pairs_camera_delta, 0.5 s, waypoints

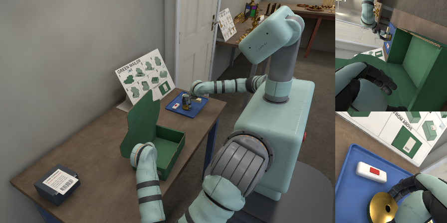R 119 -32 1392, 0 81 58, -42 -53 74, 51, tips 13 7 105, 18 71 105, 3 70 105. L -97 182 903, -40 53 75, -39 65 -66, 31, tips 12 -18 104, 17 -61 106, 4 -61 105. Base. Camera 804, 0 -81 -58

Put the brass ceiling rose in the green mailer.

R: position x=+0 y=-61 z=-43 rotation rx=+0.1 ry=+0.3 rz=+0.4 grip=-15 thumb thumb_x=+1 thumb_y=+14 thumb_z=-1 index index_x=-1 index_y=-8 index_z=-1 middle middle_x=+0 middle_y=-5 middle_z=-1 | L: position x=+0 y=+0 z=+0 rotation rx=+0.0 ry=+0.0 rz=+0.1 grip=+1 thumb thumb_x=+0 thumb_y=+0 thumb_z=+0 index index_x=+0 index_y=+0 index_z=+0 middle middle_x=+0 middle_y=+0 middle_z=+0 | base forward=+0 left=+0 turn_left=+0.0
